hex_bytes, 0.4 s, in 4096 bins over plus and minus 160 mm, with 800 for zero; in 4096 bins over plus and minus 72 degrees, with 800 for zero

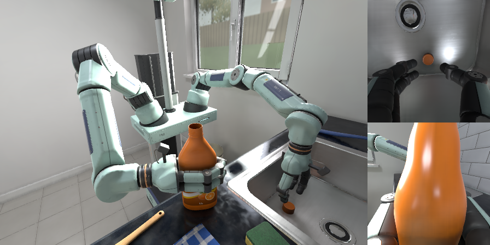R 74 296 353, 99 1 12, 12 0 -99, 1, tips 0 -16 174, 15 7 174, -15 9 176. L 350 500 435, 2 100 -4, -83 0 -56, 53, tips 0 38 176, 15 -37 178, -15 -36 178. Camera 1328, -3 42 91, 100 7 0

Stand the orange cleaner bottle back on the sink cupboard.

800800800800800800DD48007548138008CE8218008CB80A7BC80A415800800800A80800800800800800800800800800
